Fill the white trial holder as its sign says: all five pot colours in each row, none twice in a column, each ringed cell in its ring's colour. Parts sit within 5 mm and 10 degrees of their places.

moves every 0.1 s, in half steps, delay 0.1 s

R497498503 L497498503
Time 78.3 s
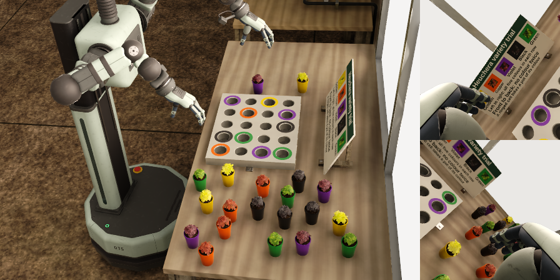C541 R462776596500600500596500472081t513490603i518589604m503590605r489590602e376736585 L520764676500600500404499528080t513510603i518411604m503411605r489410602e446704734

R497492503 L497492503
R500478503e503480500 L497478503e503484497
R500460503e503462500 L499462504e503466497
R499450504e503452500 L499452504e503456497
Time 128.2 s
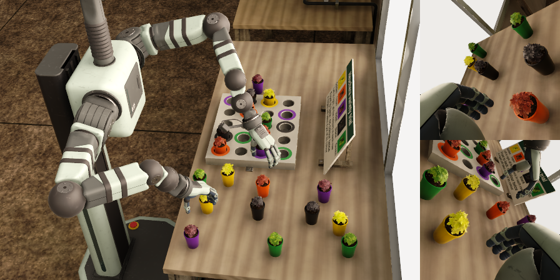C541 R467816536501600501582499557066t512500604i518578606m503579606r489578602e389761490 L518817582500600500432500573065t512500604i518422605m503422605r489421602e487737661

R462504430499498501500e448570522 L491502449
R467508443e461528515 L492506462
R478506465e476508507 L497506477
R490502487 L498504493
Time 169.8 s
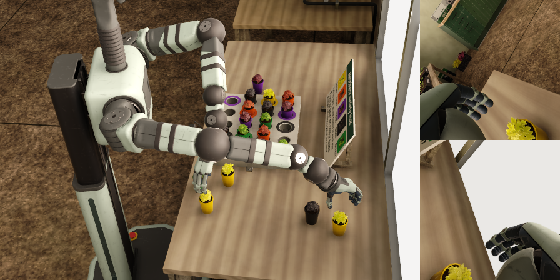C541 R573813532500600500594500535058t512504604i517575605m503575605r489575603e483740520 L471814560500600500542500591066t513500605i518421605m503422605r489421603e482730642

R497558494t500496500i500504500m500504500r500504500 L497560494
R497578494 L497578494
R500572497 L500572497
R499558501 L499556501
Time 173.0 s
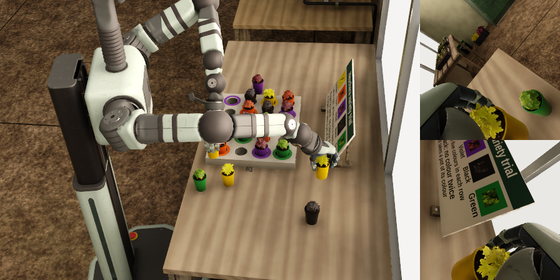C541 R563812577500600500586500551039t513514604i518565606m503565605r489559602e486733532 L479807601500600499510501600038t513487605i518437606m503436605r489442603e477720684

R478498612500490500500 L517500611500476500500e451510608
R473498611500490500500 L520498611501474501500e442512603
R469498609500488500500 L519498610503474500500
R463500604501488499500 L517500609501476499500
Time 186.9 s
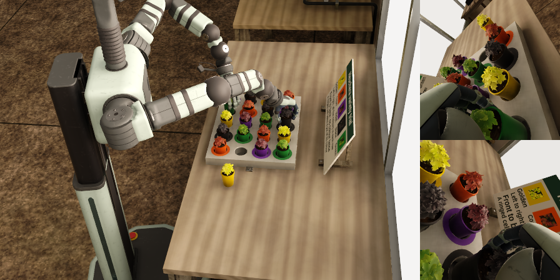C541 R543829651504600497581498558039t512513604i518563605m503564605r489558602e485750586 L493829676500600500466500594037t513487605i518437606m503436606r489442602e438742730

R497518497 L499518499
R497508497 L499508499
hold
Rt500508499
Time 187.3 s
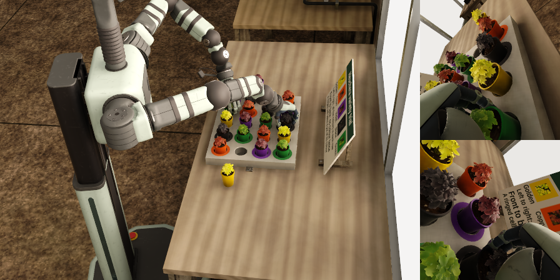C541 R543832651505600497582497558038t513513604i517563605m503564605r489558602e484752586 L493833676500600500466500594037t513487605i518438606m503437605r489442602e439743729

Rt500509499i500496499
Rt500507499i500497499m500497499 Lt500493499i499503499m500503499
Rt500502500i500499500m500499500 Lt500498500i500501500m500501500
R497504497t500499500i500501500m500501500 L499504499t500501500i500499500m500499500
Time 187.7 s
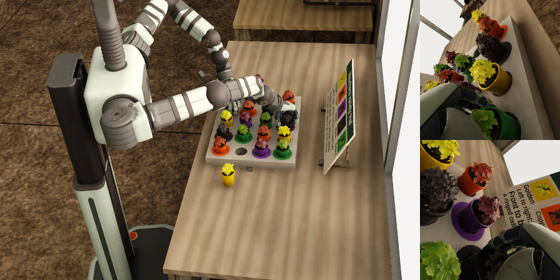C541 R543832651505600497581498558038t513513604i518563605m503564605r489558602e484752587 L493833676500600500466501594037t513488604i518438605m503437605r489442602e439743729

Rt500499500r500501500 Lr500499500
Rt500499500i500501500m500501500r500502500 Li500499500m500499500r500498500
Rt500498500i500501500m500501500 Lt500501500i500498500m500498500
Rt500497500i500503500m500503500r500504500 L496496499t500503500i500497500m500496500r500496500
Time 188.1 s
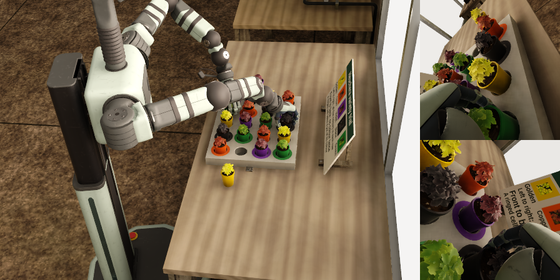C541 R543833651505600497581498558041t512511604i518564605m503565605r489559602e484752587 L493834676500600500465500594040t513489605i518436606m503436605r489441602e440743729

R497492497t500494500i500508500m500507500r500508500 L496494499t500506500i500492500m500493500r500491500
R497488497t500492500i500510500m500509500r500512500 L497488497t500508500i500490500m500491500r500488501
R497480497t500491500i500511500m500510500r500514500 L497476497t500505500r500488500
R496472496t500494500r500512500 L499460499500498500500i499496500
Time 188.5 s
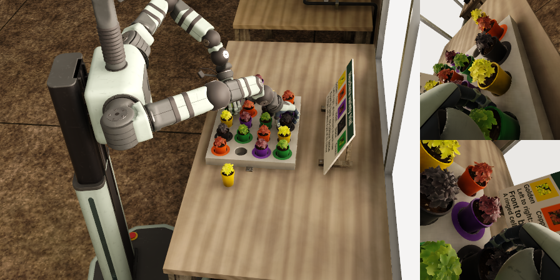C541 R543832651505600497581498558056t512504604i518573605m503573605r489570602e485751586 L493832676500600500465500594055t512495605i518427606m503427605r489430603e438742730

R497458489500498500500 L503442506500492500500
R498448479500496500500 L509432514500484500500
R495446462500494500500 L516444524500474500500
R486452445501490501500 L523462531500466500500
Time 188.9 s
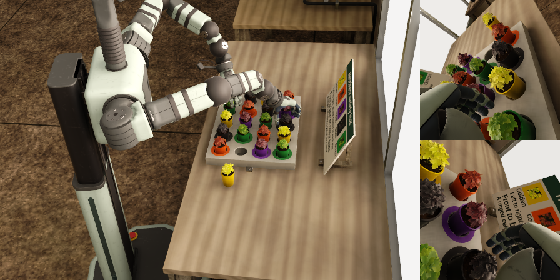C541 R543823648505600497580498559066t512500604i518578605m503578605r489579602e486742580 L494821678500600500458500591059t513496605i517425606m503425605r489425602e431741732

R475460431501488501500 L526478536500462500500
R465470427500486503500 L527486535500462500500
R456478427500486503500e506466414 L526492536500462500500
R448484430500486503500e500472414 L526494536501462499500
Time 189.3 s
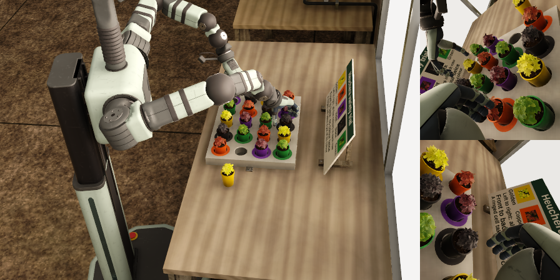C541 R538816634504600498575498566066t512500604i518578605m503578605r489579602e489731563 L500817686500600499435500576059t513496605i517425606m503425605r489425602e427744733

R444490432501484501500e494472419 L525496535501462499500
R441494434501484501500e490474427 L525496535500462500500
R440496436500484503500e489482428 L526498536500462500500
R438496437500486503500 L526500536500462500500
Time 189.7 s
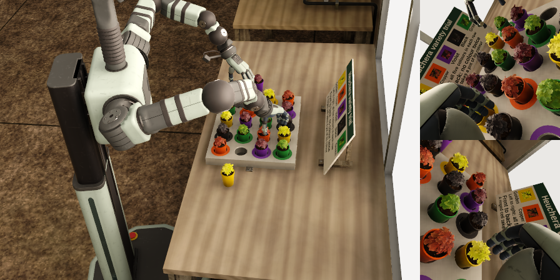C541 R527814621504600499567498574066t512500604i518578605m503578605r489579602e487725546 L506816694500600499417501556059t513496605i517425606m503425605r489425602e426745733

R435498440500486503500 L525498535501464499500
R434500442500484503500 L525498535501464499500
R433500443500484503500 L525498535500462500500
R433500443500484503500 L525498535500462500500
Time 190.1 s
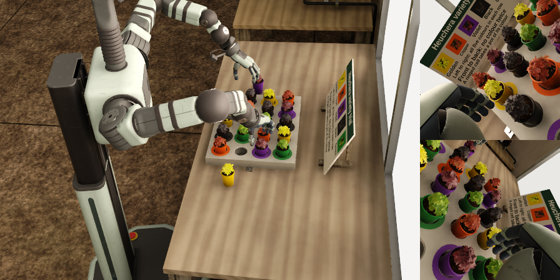C541 R514814608502600499558499581066t512500604i518578605m503578605r489579602e482723532 L512816701501600500405501532059t513496605i517425606m503425605r489425602e428743733

R433502443501486501500 L526498536500462500500
R433504446501486501500 L527500535501462499500
R436506449499486501500e471510438 L525500535503462500500
R440508453499486501500e471514444 L525500535500464500500
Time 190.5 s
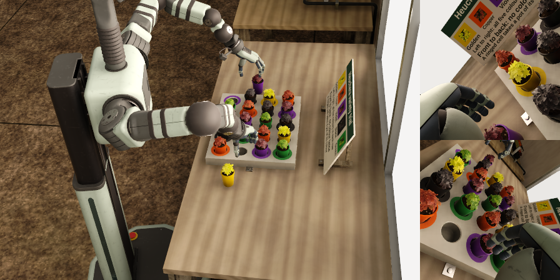C541 R500814597501600500550499587066t512500604i518578605m503578605r489579602e476723518 L517817709500600500400500504059t513496605i517425606m503425605r489425602e432740731

R450510460499488501500 L523500531500468500500
R460510467500490503500 L519502527500472500500
R471512478 L513504518501478499500
R483514486500498500500 L506506511500486500500
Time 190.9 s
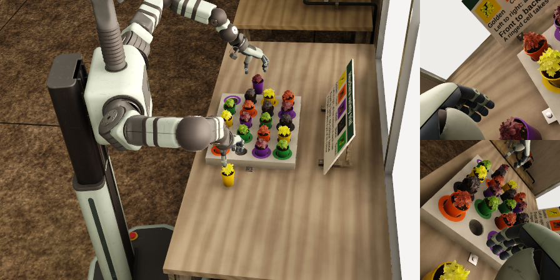C541 R490816589500600500542500591066t512500604i518578605m503578605r489579602e472726510 L522817716500600499402500482059t513496605i517425606m503425605r489425602e437738729

R491508494500498500500 L503504506
R497502497 L499500501500498500500
R499500499 L499498499
hold
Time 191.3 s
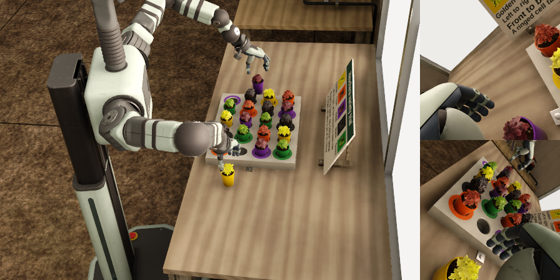C541 R489818588500600500541500591066t512500604i518578605m503578605r489579602e472727509 L523818717500600499403500478059t513496605i517425606m503425605r489425602e438738729

hold
hold
L497498497
R500500500 L496498496
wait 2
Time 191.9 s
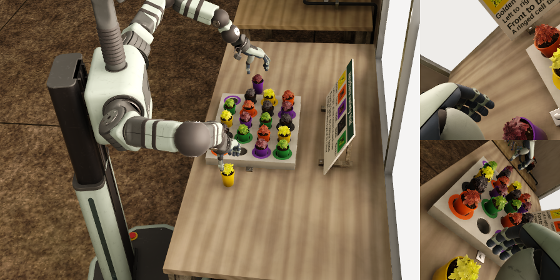C541 R489818588500600500541500591066t512500604i518578605m503578605r489579602e472727510 L523818717500600500403500478059t513496605i517425606m503425605r489425602e438738729

hold
R496524499 L499520499t500503500i500497500m500496500r500496500
R496546499 L500544497
R496558499 L500558497
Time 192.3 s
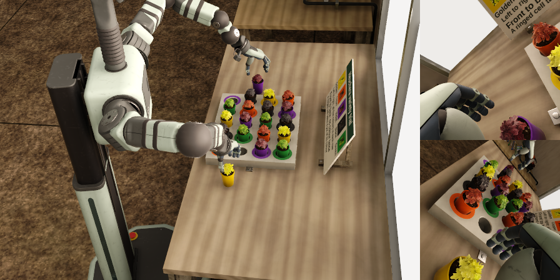C541 R489823589500600500542500591066t512500604i518579605m503578605r489579602e474730510 L523823716500600499403500478063t512498605i517423606m503422605r489422602e440739729

R499554499 L500554497
R499544499 L497544500t500501500
R499528499 L496528499501500499500
R496514499 L496512499
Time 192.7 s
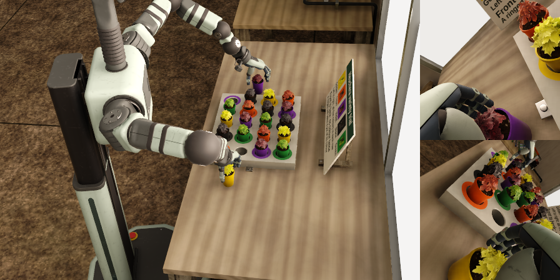C541 R489832589500600500541500591066t512500604i518579605m503578605r489579602e477737512 L523832716500600500403500478065t512500605i517422606m503421605r489421602e444742728

L497502497e503508500
hold
hold
R499500499t500502500i500498500m500498500r500499500 L499498499t500498500m501502500r500502500
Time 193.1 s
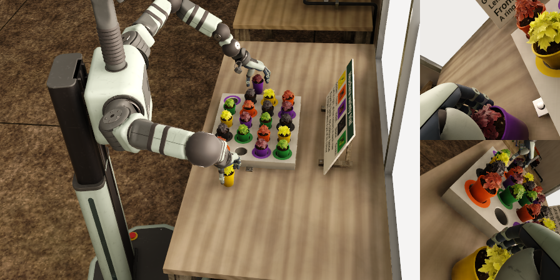C541 R489833589500600500542500591066t512500604i518578605m503578605r489579602e477738512 L523833716500600500403500478066t512500605i517422606m503421605r489421602e443743728

R500502497t500506500i500495500m500495500r500495500 L499500499t500495500i500503500m501505500r500505500
R500504497t500509500i500491500m500492500r500492500 Lt500492500i500507500m500508500r500509500
R499502499t500511500i500490500m500490500r500490500 L499500499t500490500i500510500m500510500r500510500
Rt500511500i500489500m500489500r500490500 Lt500489500i500510500m500511500r500511500
Rt500503500i500498500m500499500 Lt500491500i500510500m500505500r500505500
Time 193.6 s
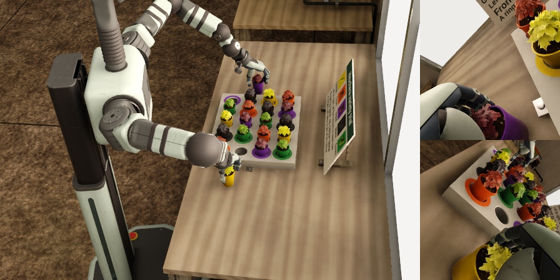C541 R489833589500600500542500591046t512510604i518568605m503568605r489570602e477738512 L523833716500600500403500478047t513491605i517430606m503431605r489432602e444743728

Rt501507500i500496500m500499500r500494500 Lt500497500i500504500m500505500r500505500
R499496499t501508499i500496499m500499499 L499494499t500501500m500501500r500504500
R499486499 L499482499t501495499i500503499m500502499r500504500
R499472499t500508498i500493499m500496499r500497500 L497466497t501490499i500505499r500503500
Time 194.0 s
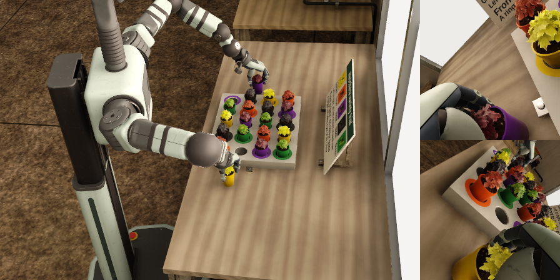C541 R489833589500600500542500591039t513515604i518566605m503566605r489562602e477737512 L523833716500600500403500478041t512489605i517435606m503435605r489438602e443742728

R500452503t500508499 L490442493500496500500
R502436510500504500500e489454503 L481424485500490500500t500490499i500506499m500503500r500502500
R508428527500508500500 L464422471500482500500i500507499m500504500
R516432546500512500500t500506499i499496500m501499500 L448434456500472500500
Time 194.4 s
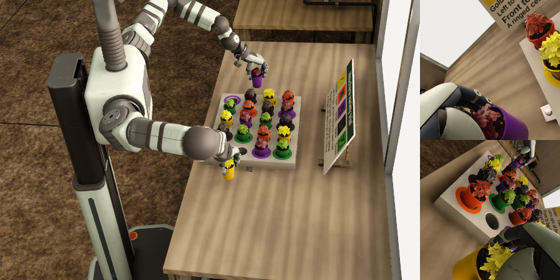C541 R490822590500600500543500590038t513514604i518565605m503565605r489560602e475728513 L521821714501600500404501473038t513487605i518435605m503435605r489441602e438738729

R525448566500514500500 L440458450500468503500
R530466579500518500500 L438476449501466501500
R530482582501520499500m500498500 L438490446500464500500
R530492579501520499500 L440496447500466500500
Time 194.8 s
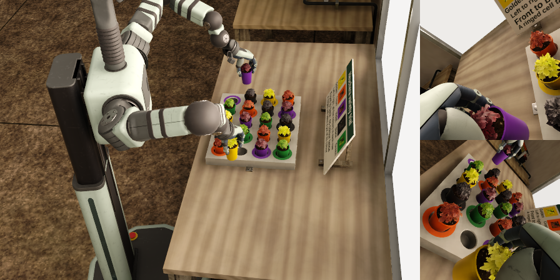C541 R495813604500600500553501585039t512514604i517565605m504565605r489560602e481720531 L509813704500600500412500452038t512487605i518435605m503436605r489442602e440732727

R524500568500516500500 L445500453500470500500
R518502553500514500500 L454500458500474500500e561454448
R512504537501510499500 L466502469500480500500e550460451
R509504522501506499500 L477504481500486500500e536472463
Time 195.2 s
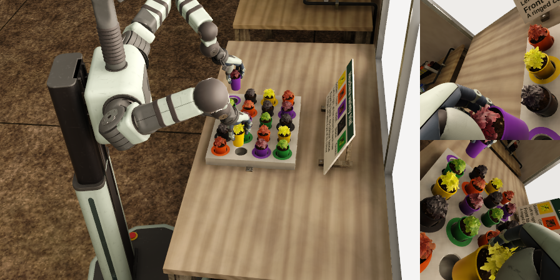C541 R500813618500600499562501578039t512514604i517565605m503565605r489560602e484719546 L499813696500600500424501435038t512487605i518436605m503436605r489442602e452723717

R503502511 L487504490e519486480
Le507496493
hold
L497498497
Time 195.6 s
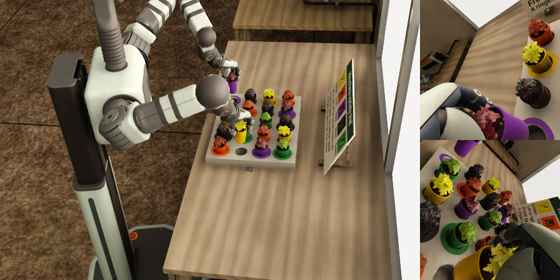C541 R501814620500600500564500577038t512514604i517565605m503565605r489560602e485720548 L497814694500600500427500432038t512487605i518436605m503436605r489442602e454721715

hold
hold
hold
R497520497 L497518500e514502488
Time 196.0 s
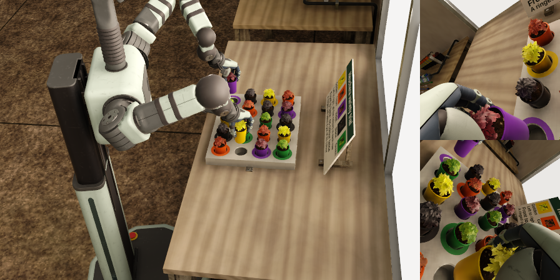C541 R501814620500600500563500577038t512514604i517565605m503565605r489560602e484720547 L496814694500600500427500432038t512487605i518436605m503436605r489442602e454721715

R497542497 L496540501e527508481
R497560497 L497554500
R499562499 L499558499
R497556497e517552508 L497554497
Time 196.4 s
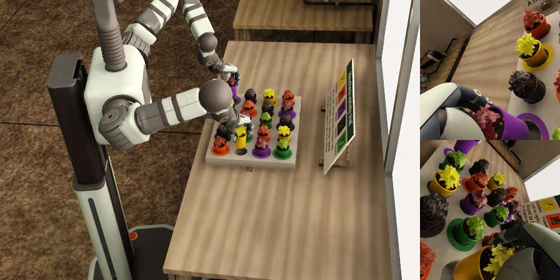C541 R501823620500600500563500577038t512514604i517565605m503565605r489560602e488728549 L496823694500600500427500432038t512487605i518436605m503436605r489442602e460725712

R497546497e513542504 L497544497
R497532497e509532503 L497530497
R497518497e504518504 L496518499
R499508499e503510500 L499506499
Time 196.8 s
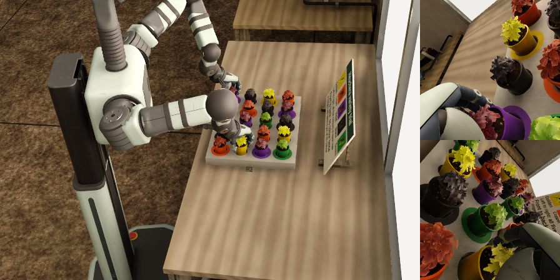C541 R501832620500600500564500577038t512514604i517565605m503565605r489560602e490734550 L496831694500600500427500432038t512487605i518436605m503436605r489442602e463730711

Re501506501 L499500499
R499500499
hold
Rt501505500i500497500 Lt501493499i499505499m500503499
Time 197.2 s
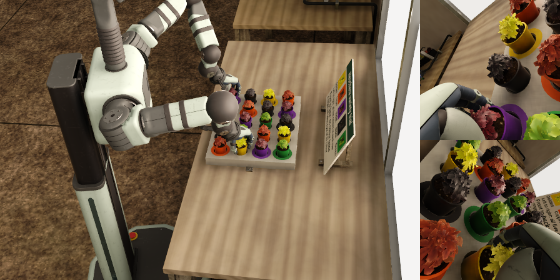C541 R501833620500600500563500577038t512514604i517564605m503565605r489560602e490735550 L496832694500600500427500432038t512487605i518436605m503436605r489442602e464730711

Rt500502500i500499500m500499500 L499500499t500498500i500502500m500501500
R499502499t500499500i500501500m500501500 L499502499t500501500i500499500m500499500
Rr500501500 Lr500499500
Rt500499500i500501500m500502500r500502500 Li500499500m500499500r500498500
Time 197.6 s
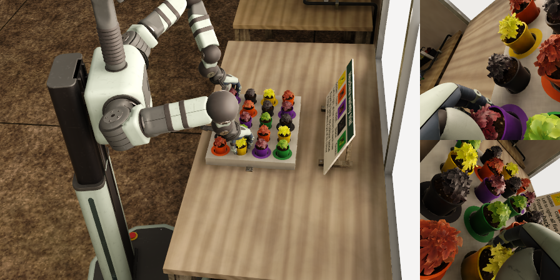C541 R501833620500600500563500577040t512513604i517565605m503566605r489560602e490735550 L496832694500600500427500432040t513488605i518435605m503435605r489442602e464731711

Rt500499500i500502500 Lt500501500i500499500m500498500
Rt500497500i500503500m500503500r500504500 Lt500503500i500497500m500497500r500496500
R497494497t500494500i500507500m500506500r500508500 L497494497t500506500i500494500m500493500r500491500
R497490497t500492500i500508500m500507500r500512500 L497488497t500508500i500491500m500491500r500488500
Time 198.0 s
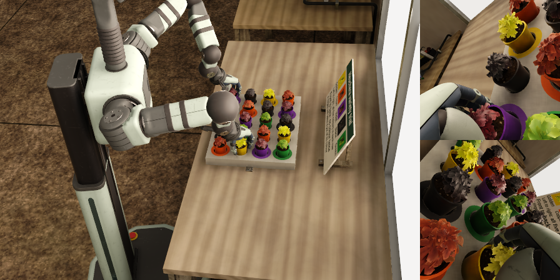C541 R501833620500600500563500577047t512510604i517569606m503570605r489565603e490735550 L496832694500600500427500432047t512491605i518431605m503431605r489436602e464731711

R499476499r500510500 L497478497t500509500i500490500m500490500r500486500
R499460499 L499466499i500494500r500489500
R497436492 L500444500i500497500
R497420480 L503426503
